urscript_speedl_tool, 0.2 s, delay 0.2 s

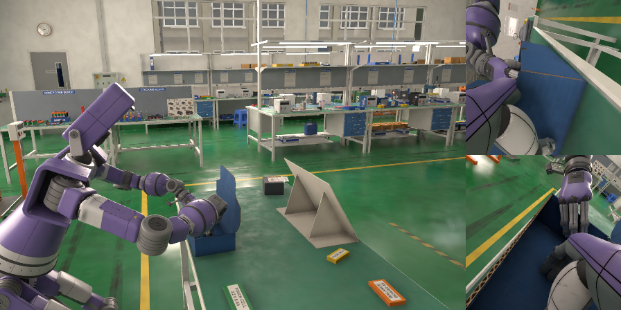R -116 674 1259, 0 100 1, -29 -1 96, 59, tips 15 10 124, 20 85 126, 4 81 125, -13 83 122. L -143 662 1419, 69 73 0, -16 16 97, 4, tips 17 -35 122, 21 -53 124, 5 -54 124, -12 -54 121. Base. Camera 691, 0 24 97, 100 2 0

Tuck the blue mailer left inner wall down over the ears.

speedl(in_tool([0.000, 0.000, 0.000, 0.00, 0.00, 0.00]), a=5) # right
rq_move(104) # right
set_thumb([0.000, 0.000, 0.000]) # right
set_index([0.000, 0.000, 0.000]) # right
set_middle([0.000, 0.000, 0.000]) # right
set_ring([0.000, 0.000, 0.000]) # right
speedl(in_tool([-0.029, -0.005, -0.017, 0.00, 0.00, 0.00]), a=5) # left
rq_move(234) # left
set_thumb([0.002, 0.010, 0.001]) # left
set_index([0.000, -0.008, 0.002]) # left
set_middle([0.001, -0.008, -0.001]) # left
set_ring([-0.001, -0.008, 0.002]) # left
set_base([0.000, 0.000, 0.00])
